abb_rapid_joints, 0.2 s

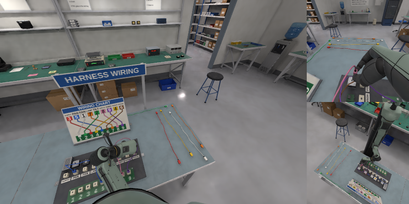R joints -8 0 122 -50 -107 113, 508 -116 946, 53 -21 -82, -41 -91 -3, 3, tips 19 41 148, 21 72 150, 8 54 77, -14 52 68. Torso joints 673. Base. Head -33 41. Camera 103 -46 1662, 63 -41 -66, -54 -84 0
MoveAbsJ [-8.5,-0.4,122.1,-50.3,-107.1,113.1], vmax, fine, tool0;
g_MoveTo 2.6;
Set_thumb [18.7,41.1,148.4];
Set_index [21.4,71.5,149.7];
Set_middle [8.5,54.0,76.8];
Set_ring [-13.6,51.8,67.9];
Set_torso [673.4];
Set_base [0.0,0.0,0.0];
Set_head [-32.7,41.2];

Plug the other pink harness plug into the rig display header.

MoveAbsJ [-8.6,-0.5,122.2,-50.5,-107.2,113.2], vmax, fine, tool0;
g_MoveTo 0.0;
Set_thumb [20.0,48.6,146.3];
Set_index [22.4,64.4,147.7];
Set_middle [8.4,54.0,77.0];
Set_ring [-13.6,51.8,68.0];
Set_base [7.5,-0.1,-2.3];
Set_head [-32.8,41.2];
